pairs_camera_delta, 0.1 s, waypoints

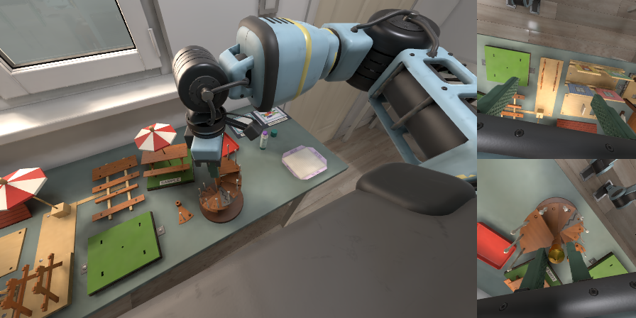R -55 18 402, 0 63 78, -1 78 -63, 30. L -441 188 146, 0 62 78, -90 34 -27, 110. Base. Head -26 51. Camera 521, 0 -62 -78

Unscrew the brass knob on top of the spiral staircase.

R: position x=+0 y=-2 z=-2 rotation rx=+0.0 ry=+6.0 rz=+7.5 | L: position x=+0 y=+0 z=-1 rotation rx=-0.1 ry=+0.0 rz=+0.0 | base forward=+0 left=+0 turn_left=+0.0 | head pan=+0.4 tilt=+0.0
